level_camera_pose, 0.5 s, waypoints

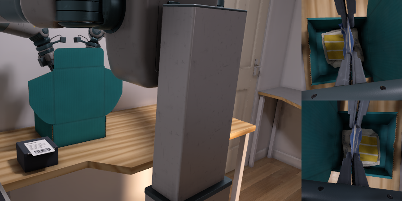R -288 320 1290, -16 93 -33, -56 19 80, 4. L -362 321 1233, 37 93 7, 63 -19 -75, 4. Base. Camera 547, 2 27 96, 100 -6 0
R428580572484593467444519580004 L410580558537593507563481425004 B500500500

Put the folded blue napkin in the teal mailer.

R435600564498585448449544574006 L417598550551585489559456432000
